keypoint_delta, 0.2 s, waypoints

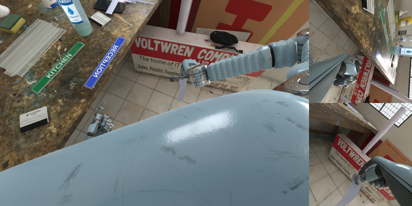R 154 616 394, -2 99 -16, 9 16 98, 0, tips 19 82 126, 21 97 127, 7 72 71, -10 65 58, -22 63 51. L -186 501 160, 56 -27 78, 37 -77 -52, 0, tips 34 -119 86, 32 -167 127, 6 -63 69, -9 -58 63, -21 -58 57. Head -20 69. Camera 1412, 0 93 36, 100 0 0

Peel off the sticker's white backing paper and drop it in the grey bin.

R485453507501500503500499503t499515493i500483494m501499497r500500500l501500500 L500500500t500500500i500500501m500500500r500500500l500500500
